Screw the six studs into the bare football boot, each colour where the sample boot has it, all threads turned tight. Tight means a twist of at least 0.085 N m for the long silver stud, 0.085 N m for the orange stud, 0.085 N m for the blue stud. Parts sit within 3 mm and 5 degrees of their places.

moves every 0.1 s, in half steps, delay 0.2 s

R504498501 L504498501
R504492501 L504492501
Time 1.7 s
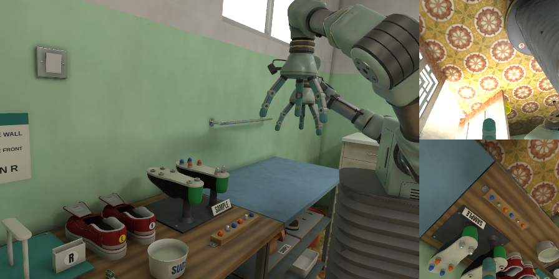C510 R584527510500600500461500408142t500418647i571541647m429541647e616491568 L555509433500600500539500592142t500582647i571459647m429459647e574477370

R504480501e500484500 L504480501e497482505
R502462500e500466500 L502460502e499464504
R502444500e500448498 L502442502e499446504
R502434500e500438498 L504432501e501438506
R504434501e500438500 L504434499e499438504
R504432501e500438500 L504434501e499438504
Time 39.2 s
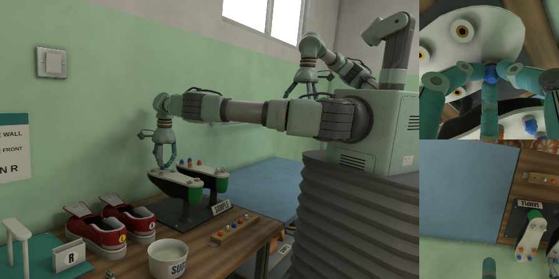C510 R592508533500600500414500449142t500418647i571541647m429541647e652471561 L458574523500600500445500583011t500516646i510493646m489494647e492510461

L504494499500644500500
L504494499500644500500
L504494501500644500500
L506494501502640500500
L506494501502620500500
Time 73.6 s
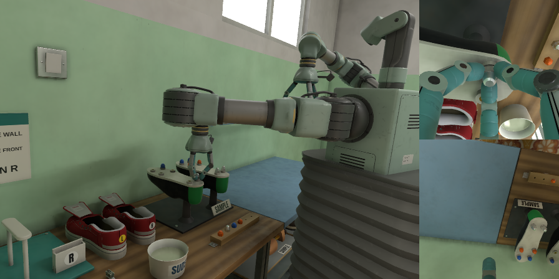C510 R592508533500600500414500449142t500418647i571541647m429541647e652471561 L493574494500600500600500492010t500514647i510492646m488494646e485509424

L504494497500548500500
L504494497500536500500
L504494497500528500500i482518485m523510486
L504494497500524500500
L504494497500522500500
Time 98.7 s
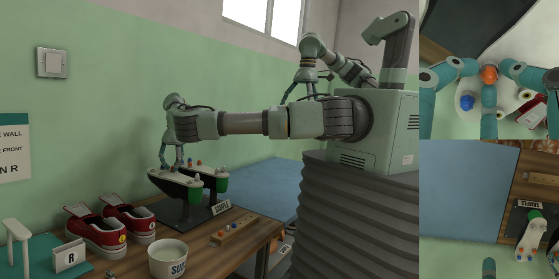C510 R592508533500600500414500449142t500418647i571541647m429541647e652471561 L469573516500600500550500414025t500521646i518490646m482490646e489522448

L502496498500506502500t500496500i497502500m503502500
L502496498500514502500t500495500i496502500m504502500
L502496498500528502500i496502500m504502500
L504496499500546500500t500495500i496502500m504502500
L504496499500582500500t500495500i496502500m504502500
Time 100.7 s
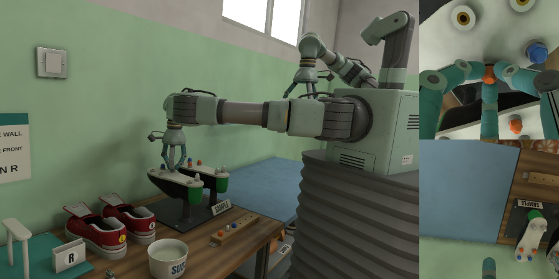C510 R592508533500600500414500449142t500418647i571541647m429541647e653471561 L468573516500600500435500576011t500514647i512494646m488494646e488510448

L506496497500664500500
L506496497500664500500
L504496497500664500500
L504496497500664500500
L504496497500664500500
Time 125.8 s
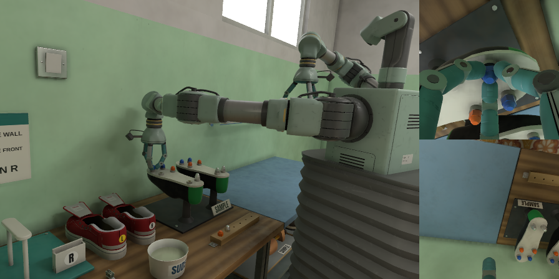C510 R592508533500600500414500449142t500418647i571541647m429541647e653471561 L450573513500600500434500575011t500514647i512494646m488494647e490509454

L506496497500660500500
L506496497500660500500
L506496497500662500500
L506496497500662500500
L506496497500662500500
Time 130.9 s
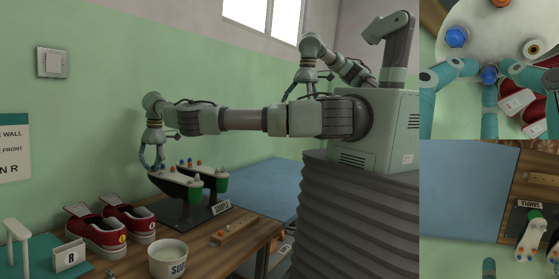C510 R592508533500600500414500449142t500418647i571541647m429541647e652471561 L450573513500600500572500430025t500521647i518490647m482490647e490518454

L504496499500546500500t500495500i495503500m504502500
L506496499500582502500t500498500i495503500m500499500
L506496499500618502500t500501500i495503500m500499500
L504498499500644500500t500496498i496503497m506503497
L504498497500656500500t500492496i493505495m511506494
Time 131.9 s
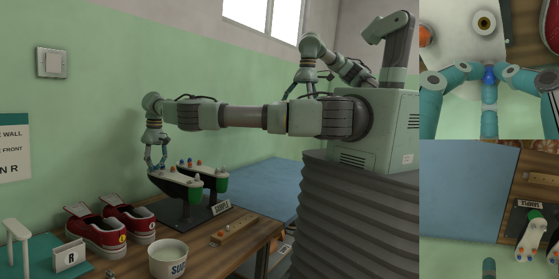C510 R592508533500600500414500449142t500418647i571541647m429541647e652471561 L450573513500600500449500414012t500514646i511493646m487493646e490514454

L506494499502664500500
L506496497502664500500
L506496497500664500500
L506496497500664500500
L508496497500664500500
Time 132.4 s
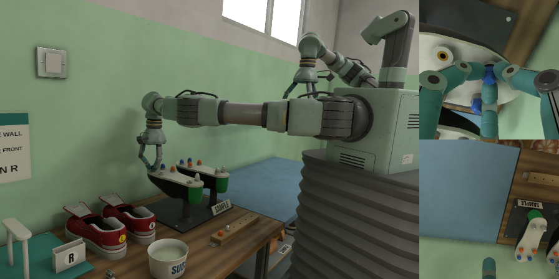C510 R592508533500600500414500449142t500418647i571541647m429541647e653471561 L450573513500600500400500506011t500514647i511493646m487493646e490512454

L508496497500664500500
L508496497500664500500m512507494
L506496497500664500500
L506496497500664500500
L506496497500664500500
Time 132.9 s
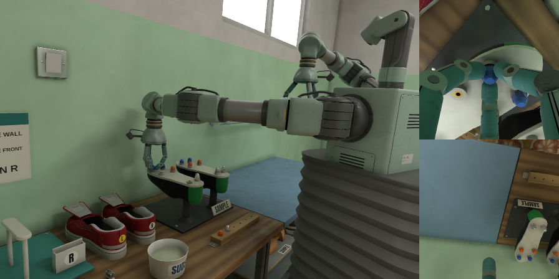C510 R592508533500600500414500449142t500418647i571541647m429541647e653471561 L450573513500600500470500595011t500514647i511494646m488494646e489509454

L506496497500664500500m510508494
L506496497500664500500
L506496497500664500500
L506496497500664500500
L506496497500656500500
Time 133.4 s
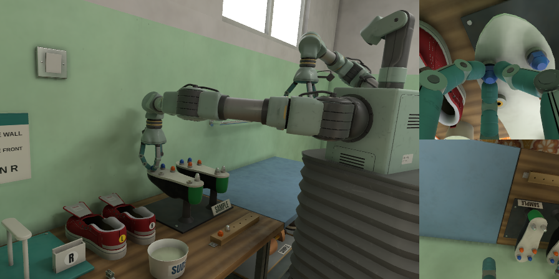C510 R592508533500600500414500449142t500418647i571541647m429541647e653471561 L449573513500600500563500578011t500514647i512494646m488494646e490507454

L506496497498616500500
hold
L506496497500530500500
hold
hold
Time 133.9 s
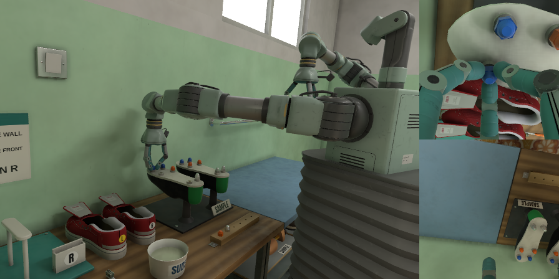C510 R592508533500600500414500449142t500418647i571541647m429541647e652471561 L450573513500600500600500508011t500514647i511493646m488493646e490506455

hold
L505496495500492500500t500492496i492506495m508507495
L505496495498476500500t500497499i497502499m503502499
L505496495498438500500t500501500i501500500m499500500
L505496495498396500500t500502500i502499500m498499500e504518510
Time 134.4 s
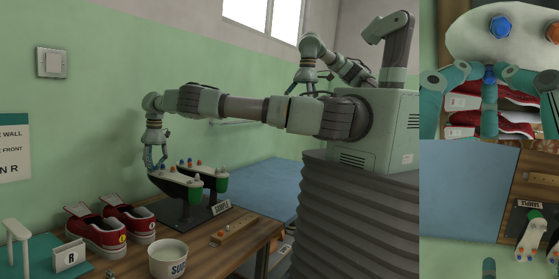C510 R592508533500600500414500449142t500418647i571541647m429541647e652471561 L450573513500600500600500508012t500514647i512493647m487493647e490506454

L505496495500364500500t500504500i502498500m497499500
L503498495500350500500t500504500i502497500m496499500
L504498497500344500500t500505500i503497499m496498500
L504498497500342500500i502497499
L506496499500342502500i502499500
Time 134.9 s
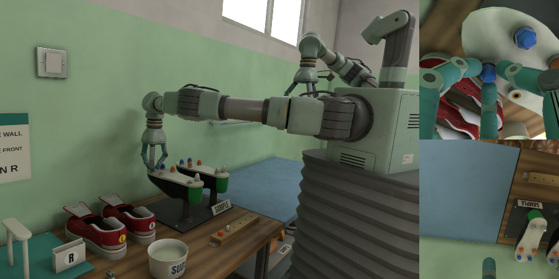C510 R592508533500600500414500449142t500418647i571541647m429541647e652471561 L450573513500600500570500571020t500518647i516491647m484491647e490509454

L506496499498342502500
L506496499500342500500
L504496499500340500500
L504496499500340500500
L504496497500340500500
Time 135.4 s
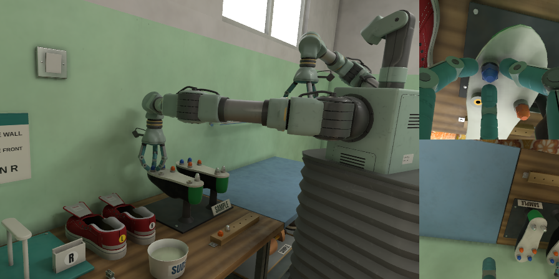C510 R592508533500600500414500449142t500418647i571541647m429541647e652471561 L450573513500600500472500596026t500521647i518489647m482490647e490510454

L506496499500342500500
L504496499500342500500
L506498499500342500500
L504498499498350500500
L504498499500388500500
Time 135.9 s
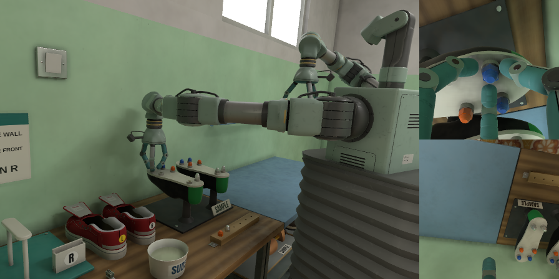C510 R592508533500600500414500449142t500418647i571541647m429541647e652471561 L450573513500600500401500512026t500521647i518489647m482490647e490512454

L504496499500434500500
hold
hold
hold
L504496497
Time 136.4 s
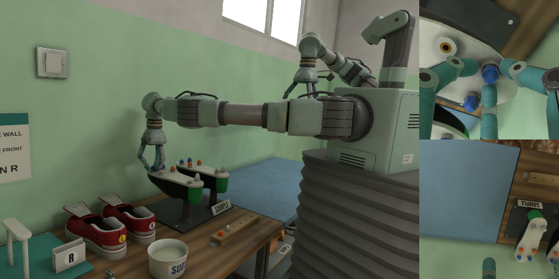C510 R592508533500600500414500449142t500418647i571541647m429541647e652471561 L450573513501600500406501465026t500521647i518489647m482490647e490513454

hold
hold
L504496497
L503496495
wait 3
L506496499500506500500t500495500i496503500m504502500
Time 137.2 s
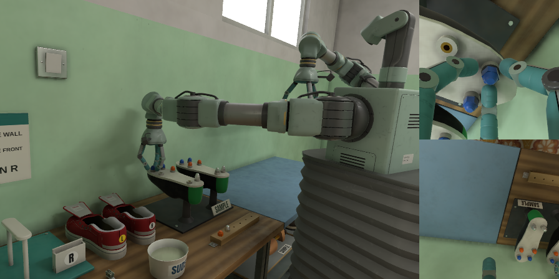C510 R592508533500600500414500449142t500418647i571541647m429541647e652471561 L450573513501600500407501464026t500521647i518489647m482490647e490513454

L506496499500514500500i495503500m505503500
L506496499500528500500t500495500
L506496499500546500500t500497500i495503500m505503500
L506496499500576500500t500500499i495503500m501500500
L506496499500606500500i495503499
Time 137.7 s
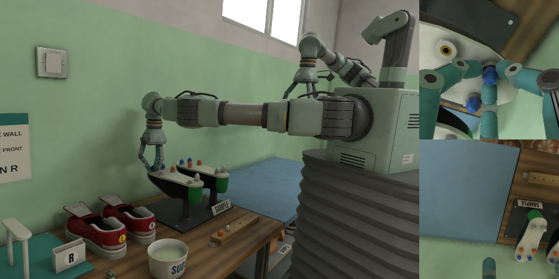C510 R592508533500600500414500449142t500418647i571541647m429541647e652471561 L450573513501600500403501476016t500517647i513492647m486492647e490513454

L504496499500628502500t500500499i494503499
L504496499500640502500t500496499i496502498m506503498
L504496497500644500500t500489496i489507493m514508493
L504496499500644500500t500484493i483512488m519511489
L504496499500644500500t500486493i484511489m517510490
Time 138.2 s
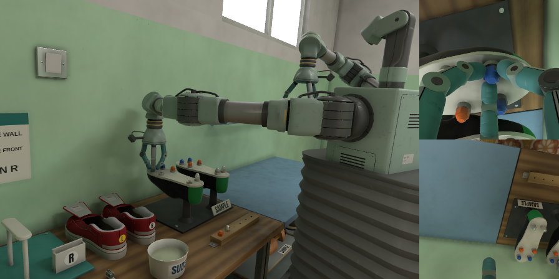C510 R592508532500600500414500449142t500418647i571541647m429541647e652471561 L450573513500600499420501561012t500517647i510494647m488493647e490511454

L504494499502646500500t500486493
L504494499502646500500t500485492i482512487m517511488
L506494499500646500500t500483491i480513485m519513487
L506494499500646500500t500481490i478514483m521514485
L506494499500642500500
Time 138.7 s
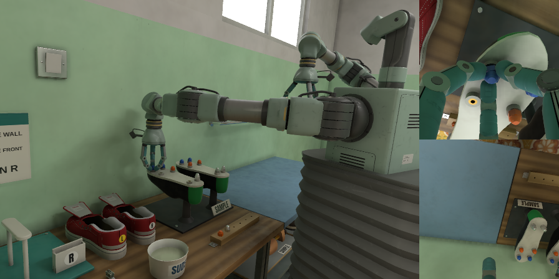C510 R592508533500600500414500449142t500418647i571541647m429541647e653471561 L449573513500600500505500600011t500516647i510495647m489493646e489509454

L508494499500622500500
L508494499500598500500
L510494498500580500500
L510494498500570498500
L510494498500566498500
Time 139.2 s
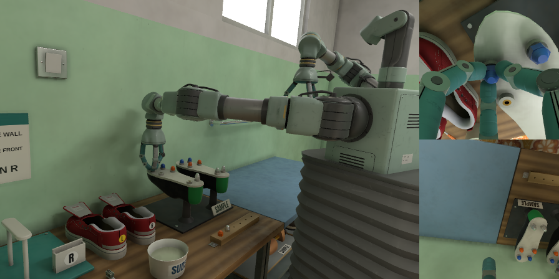C510 R592508533500600500414500449142t500418647i571541647m429541647e653471561 L449574513499600500571501571011t500515646i510494647m489492646e490508454

L508494499500564498500t500482490m519515485
L510494498500564500500
L510494496500564500500
L510494496500564500500
L510494496500562498500i479517483m521514485
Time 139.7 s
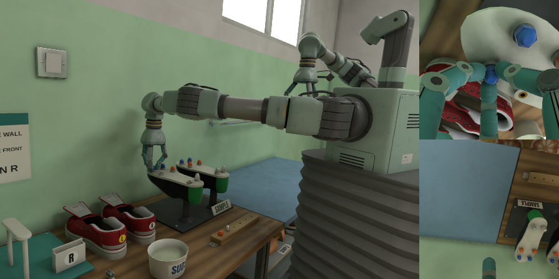C510 R592508533500600500414500449142t500418647i571541647m429541647e653471561 L449574513499600500594501535011t500515646i509493647m488493647e490507454

L509494494500550498500
L509494494500538500500i481518484m522514485
L506494497500494500500
hold
Li482519484
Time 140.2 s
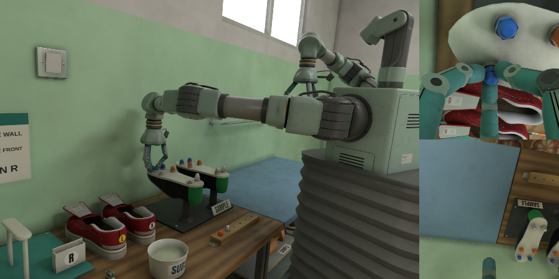C510 R592508533500600500414500449142t500418647i571541647m429541647e653471561 L449574514499600500599501513011t500515646i508492646m487493647e490506454

hold
hold
L507492495t500487493i485513489m518510489
L507486495500492500500t500495498i495505497m506504497
L513466492500464500500t500501500i501500500m499500500
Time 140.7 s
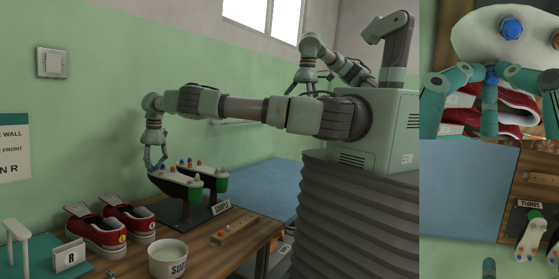C510 R592508533500600500414500449142t500418647i571541647m429541647e653471561 L449574514499600500598500518011t500516646i508493646m487493647e490507455

L522448488500430500500t500502500i502499500m498499500
L547446474500408500500t500503500i502499499m497499500
L571460461500402500500t500505500i505497499m495497500
L589478448500400500500t500503500i507497500e479504406
L607488437500396500500
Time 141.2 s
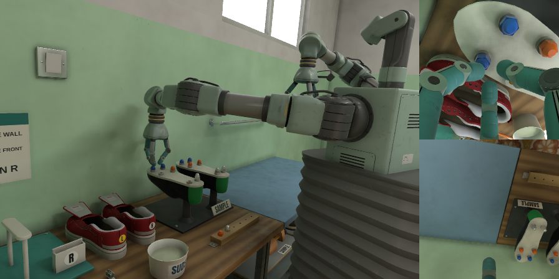C510 R593508533500600500414500449142t500418647i571541647m429541647e653471561 L454567511500600500583500555018t500519647i512491646m485492647e488503448

L623494430500390500500
L634494424500386500500i502500500
L643494421500382500500
L647496418500380498500
L651498416500376498500
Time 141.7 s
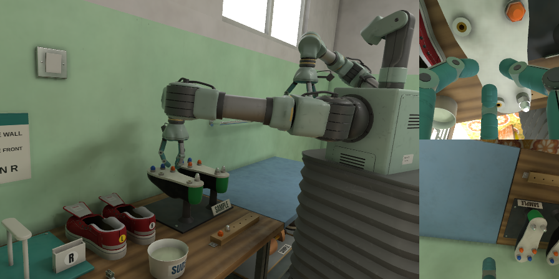C510 R592508533500600500414500449142t500418647i571541647m429541647e652471561 L480566496499600500518500598025t500521646i518490646m482490647e485506427

L649500416500376498500
L647504416500376498500
L639522419500376498500
L626552428500378498500
L608588439498376498500
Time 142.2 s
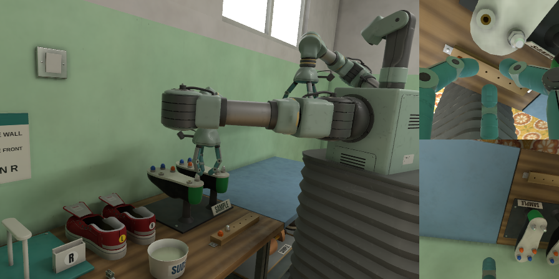C510 R592508533500600500414500449142t500418647i571541647m429541647e652471561 L507568480499600500441499580025t500521646i518490646m482490647e485510414

L582622453498374498500
L559642464500372498500
L541642475500374500500
L529626481500386500500
L520596489500420500500e509552503
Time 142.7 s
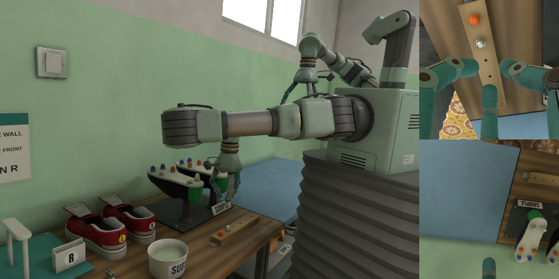C510 R592508533500600500414500449142t500418647i571541647m429541647e652471561 L520589473500600500402500518025t500521646i518490646m482490647e487523411

L513566492e507532503
L507536495e503514504
L506516497
hold
hold
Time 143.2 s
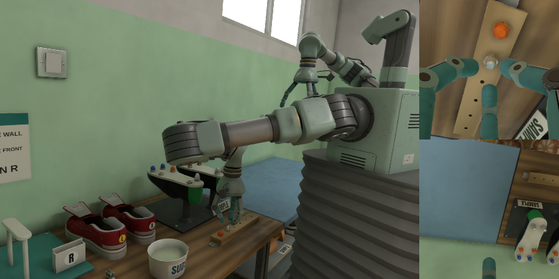C510 R592508533500600500414500449142t500418647i571541647m429541647e652471561 L522603471500600499401500484025t500521646i518490646m482490647e488530412

hold
hold
hold
L502498500
L500498502
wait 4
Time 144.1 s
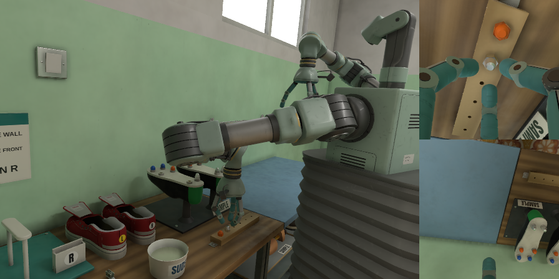C510 R592508533500600500414500449142t500418647i571541647m429541647e652471561 L522603471500600500401500484025t500521646i518490646m482490647e488530412

L504514497
L504532497
L504540497
L504534499
L504520499
hold
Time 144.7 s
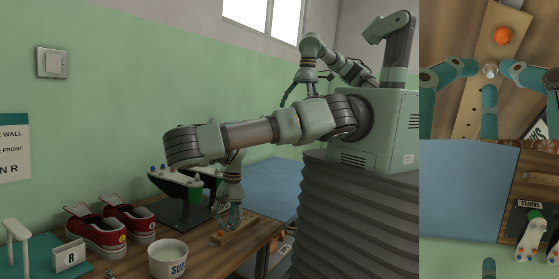C510 R592508533500600500414500449142t500418647i571541647m429541647e652471561 L522608471501600499401500484025t500521646i518490646m482490647e488532412

L502502500
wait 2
Lt500496500i497502500m504502500
Lt500495500i496502500
Li496502500m505502500
Lt500495500i496503500m505503500
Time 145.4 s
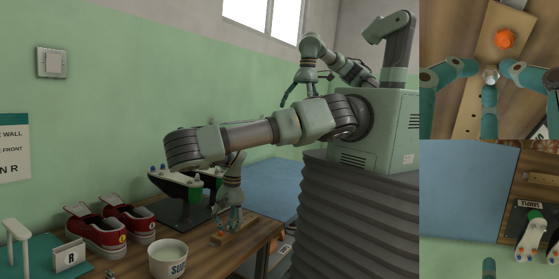C510 R592508533500600500414500449142t500418647i571541647m429541647e652471561 L522610471500600500401500484022t500519646i517490647m483491647e489533412

Lt500495500i496503500m505503500
Lt500501500i496503500m505503500
Lt500498499i498501499m502502499
Lt500495497i494503496m506504496
Lt500490495i490505494m510506493
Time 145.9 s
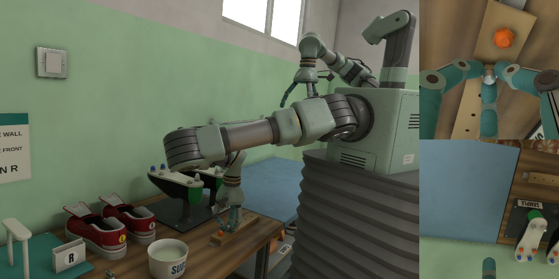C510 R592508533500600500414500449142t500418647i571541647m429541647e652471561 L522610472500600500401500484014t500516647i513493647m488493648e489533412

Lt500490495i489506494m512506493
Lm511506494
Lt500491496
hold
hold
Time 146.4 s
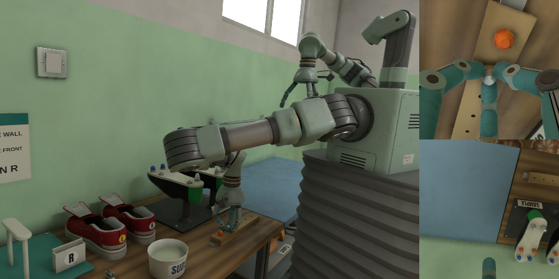C510 R592508533500600500414500449142t500418647i571541647m429541647e652471561 L522610471500600500401500484012t500514646i512493646m488493646e489533412

L502496500
L502488500
L502474500500494500500
L502448500500474500500
L500422500500450500500
L496390501500430500500
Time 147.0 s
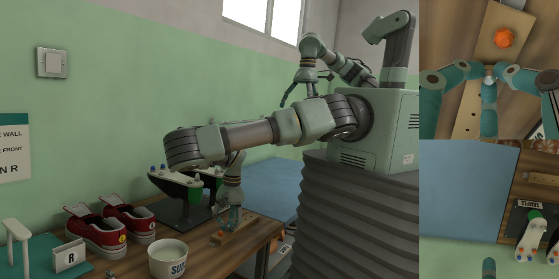C510 R592508533500600500414500449142t500418647i571541647m429541647e652471561 L522608471501600500402500482011t500514646i512493646m488493646e488532412

L490364504500422502500
L481348507500418500500
L472344513500418500500
L450354520500416500500
L426372530500416500500
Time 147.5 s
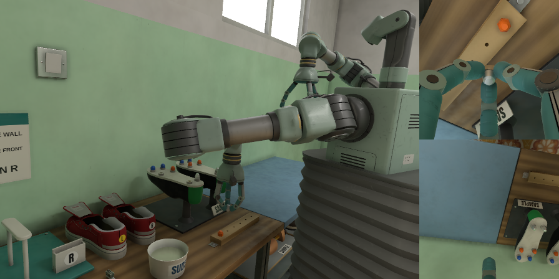C510 R592508533500600500414500449142t500418647i571541647m429541647e652471561 L520585472500600500420500440011t500514646i512493646m488493646e487523410

L399408540500416500500
L380442549500418500500e495478519
L378470549500418500500e496490525
L387486544500418500500e496496529
L412494534500418500500
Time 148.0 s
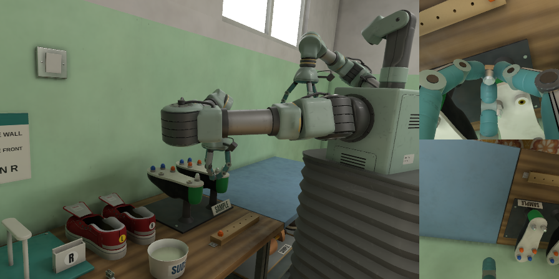C510 R592508533500600500414500449142t500418647i571541647m429541647e652471561 L500565481501600500470500405011t500514646i512493646m488493646e486517412

L437496524500422502500
L464498514500442502500m510507494
hold
hold
hold
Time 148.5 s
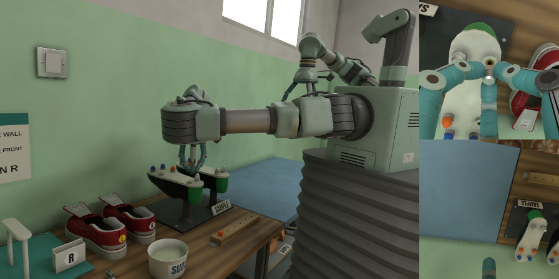C510 R592508533500600500414500449142t500418647i571541647m429541647e652470561 L488565485501600500513500401011t500514646i512493646m488493646e486517416

hold
hold
L504510499
L504524499
L504532499
L502530500
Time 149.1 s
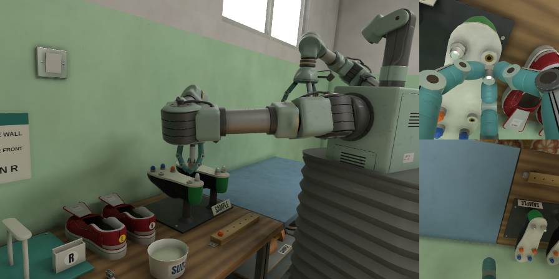C510 R592508533500600500414500449142t500418647i571541647m429541647e652470561 L487566486500600501517500401011t500514646i512493646m488493646e486518415

L502522500
L502514500
L504508499500506500500
L504504499500518500500
L504502499500558500500
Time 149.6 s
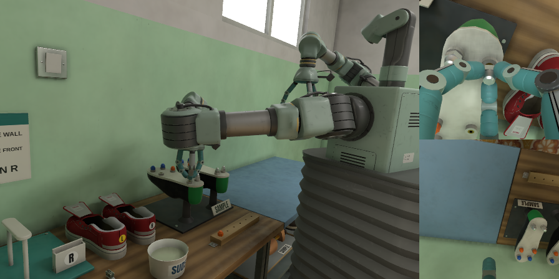C510 R592508533500600500414500449142t500418647i571541647m429541647e652470561 L487571486500600501516500401011t500514646i512493646m488493646e486520415

L504500499500600500500
L504498499500632500500
L504498499500648502500i491507494
L504498499500654500500
L504498499500656500500
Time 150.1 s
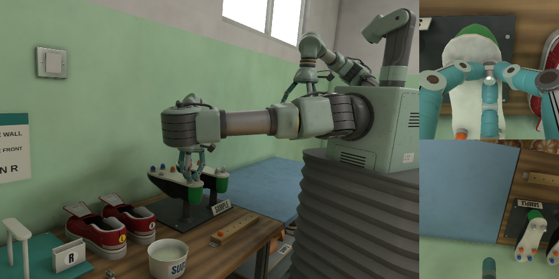C510 R592508533500600500414500449142t500418647i571541647m429541647e652470561 L487572486501600500466500406011t500514646i511493646m487494646e486518415

L504498499500658500500
L504498499500658500500
L506498499500658500500
L506498499500658500500t500491496i492507495
L506498499500658500500
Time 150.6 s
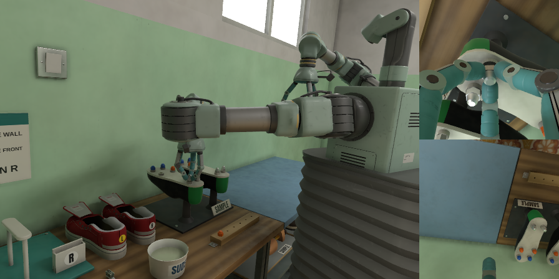C510 R592508533500600500414500449142t500418647i571541647m429541647e652470561 L487572486500600500400500493011t500514646i511494646m488494646e485515415

L506498499500658500500
L504498499500658500500
L504498499500658500500
L504498497500658500500
L504498497500658500500
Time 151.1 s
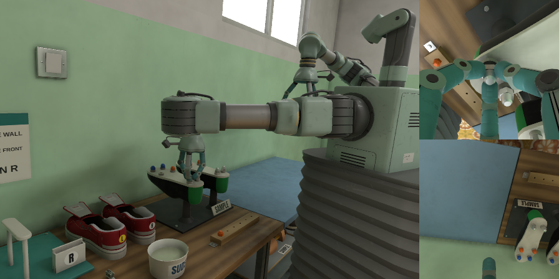C510 R592508533500600500414500449142t500418647i571541647m429541647e652470561 L487572486500600499436500577011t500515646i512494646m489494646e485512415

L504498497500658498500
Re498500498 L504498499500660498500e499480504
L504498499500658498500
L504498499500658500500
L504498499500658500500
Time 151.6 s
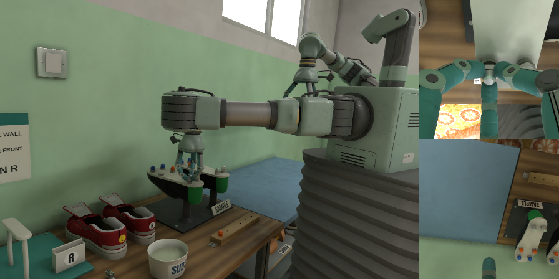C510 R592508533500600500414500449142t500418647i571541647m429541647e653470561 L487572486500600500535500594011t500514646i513494646m489494646e485509415

L504498499500658500500
L504498499500658500500
L504498499500658500500
L504498499500658500500
L504498499500652500500
